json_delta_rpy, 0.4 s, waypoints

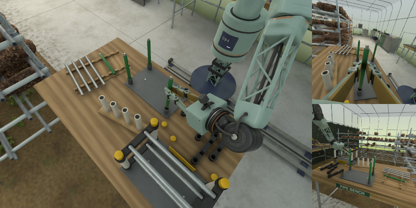R 898 77 221, -19 -91 -38, -98 20 0, 18. Camera 1248 312 777, -39 -36 -85, -69 72 1

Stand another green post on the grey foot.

{"arm": {"position": {"x": 0.1, "y": 0.0, "z": -32.9}, "rotation": {"roll": -0.1, "pitch": 0.1, "yaw": 0.0}, "grip": 0.00}}
